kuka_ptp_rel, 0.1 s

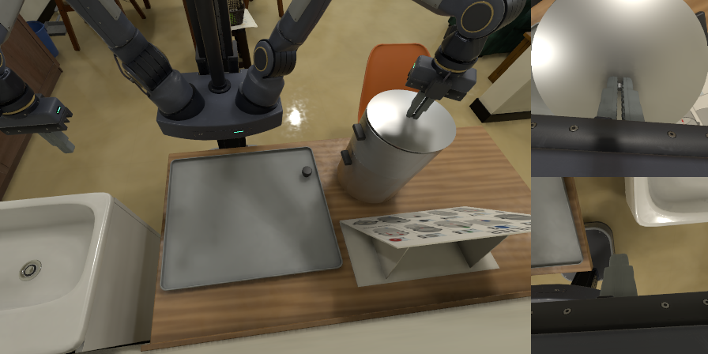R joints -40 7 -48 94 -15 79 -5, 398 -319 290, 0 0 -100, 0 -100 0, 0. L joints 28 12 -1 71 -17 88 -60, 396 495 311, 0 -1 -100, 52 86 -1, 5. Torso joints 518. Base. Camera 784 89 735, -50 6 -86, 11 99 1

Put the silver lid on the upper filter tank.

R: PTP_REL {A1 0.06, A2 0.11, A3 -0.01, A4 -0.08, A5 0.08, A6 0.00, A7 -0.06}
R: GRIP(0.1)
L: PTP_REL {A1 -0.10, A2 0.11, A3 0.00, A4 0.10, A5 -0.10, A6 -0.03, A7 0.15}
L: GRIP(0.1)
